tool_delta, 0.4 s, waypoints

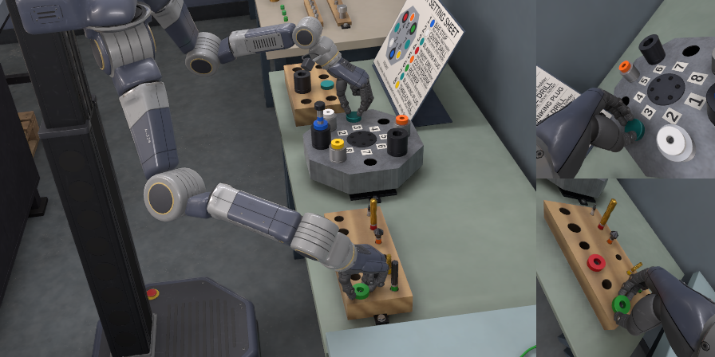R 95 982 985, 0 100 0, 82 0 58, 26, tips 16 26 124, 25 67 125, 7 67 125, -10 43 56, -22 41 51. L 145 931 1591, 4 100 -1, -94 4 34, 16, tips 15 -30 125, 24 -62 126, 6 -61 126, -10 -40 66, -21 -39 60. Base. Camera 1820, -5 58 81, 100 9 0

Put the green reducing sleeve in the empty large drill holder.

R501500501500500500485t505536485i497480493m499480491r500500500l500500500 L500506514499500500503t499504501i500502500m500501500r500500500l500500500 B500500500
